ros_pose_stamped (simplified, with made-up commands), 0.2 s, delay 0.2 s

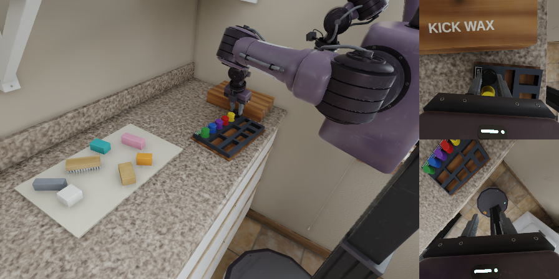R 268 -81 291, 0 0 -100, -39 -92 0, 48. L 560 -109 58, 5 -29 -96, -98 -18 0, 32. Base. Camera -38 670 577, 56 -59 -59, -65 -75 13
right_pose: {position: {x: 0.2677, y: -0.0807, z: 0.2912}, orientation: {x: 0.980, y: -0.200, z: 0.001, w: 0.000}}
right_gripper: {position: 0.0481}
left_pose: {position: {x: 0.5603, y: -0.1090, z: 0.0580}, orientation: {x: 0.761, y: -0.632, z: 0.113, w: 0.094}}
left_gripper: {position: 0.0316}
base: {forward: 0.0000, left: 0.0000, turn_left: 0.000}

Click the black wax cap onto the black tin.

right_pose: {position: {x: 0.2678, y: -0.0809, z: 0.2905}, orientation: {x: 0.980, y: -0.200, z: 0.001, w: 0.000}}
left_pose: {position: {x: 0.5602, y: -0.1091, z: 0.0577}, orientation: {x: 0.761, y: -0.632, z: 0.112, w: 0.094}}
left_gripper: {position: 0.0466}
base: {forward: 0.0000, left: 0.0001, turn_left: 0.000}
